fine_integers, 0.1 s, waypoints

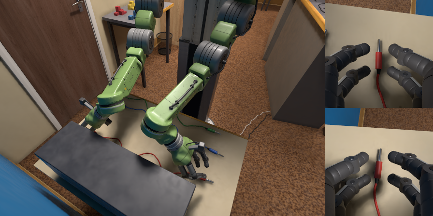R 622 -235 66, 7 -63 -77, -99 -11 0, 25, tips 18 -21 146, 18 20 147, -18 20 147, -18 -20 147. L 591 256 67, -8 63 -77, 99 12 0, 24, tips 18 20 147, 18 -20 147, -18 -20 147, -18 20 147. Base. Camera 877 272 662, -59 -34 -73, -48 88 -2
62205,-23459,6621,19297,-17336,6935,2516,1842,-2078,14648,1842,2038,14657,-1842,2038,14657,-1842,-2034,14656,59085,25611,6705,-16989,-19167,-6015,2420,1842,2019,14673,1842,-2001,14656,-1842,-2001,14656,-1842,2042,14661,0,0,0

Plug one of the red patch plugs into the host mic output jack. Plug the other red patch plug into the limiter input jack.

62565,-23344,3924,19213,-17393,6941,2558,1842,-2097,14649,1842,2073,14667,-1842,2073,14667,-1842,-2069,14666,59210,25762,3927,-17154,-19198,-5931,2418,1842,2052,14715,1842,-2011,14676,-1842,-2010,14676,-1842,2008,14675,-55,-20,-3
